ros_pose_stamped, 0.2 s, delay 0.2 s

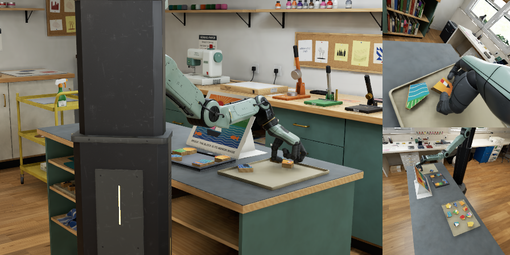R 609 -510 19, 0 0 -100, -24 -97 0, 26, tips 22 25 128, 22 88 130, 8 52 90, -13 48 80. Base. Camera -1591 -321 599, 98 9 -20, 9 -100 0
pose: {position: {x: 0.6085, y: -0.5099, z: 0.0185}, orientation: {x: -0.992, y: 0.123, z: 0.001, w: 0.000}}
gripper: {position: 0.0263}
thumb: {thumb_x: 0.0218, thumb_y: 0.0247, thumb_z: 0.1283}
index: {index_x: 0.0222, index_y: 0.0878, index_z: 0.1300}
middle: {middle_x: 0.0078, middle_y: 0.0523, middle_z: 0.0895}
ring: {ring_x: -0.0134, ring_y: 0.0483, ring_z: 0.0797}
base: {forward: 0.0000, left: 0.0000, turn_left: 0.000}

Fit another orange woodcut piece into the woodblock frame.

pose: {position: {x: 0.6085, y: -0.5091, z: 0.0173}, orientation: {x: -0.992, y: 0.123, z: 0.001, w: 0.000}}
gripper: {position: 0.0202}
thumb: {thumb_x: 0.0218, thumb_y: 0.0297, thumb_z: 0.1283}
index: {index_x: 0.0222, index_y: 0.0828, index_z: 0.1300}
middle: {middle_x: 0.0078, middle_y: 0.0524, middle_z: 0.0895}
ring: {ring_x: -0.0134, ring_y: 0.0483, ring_z: 0.0796}
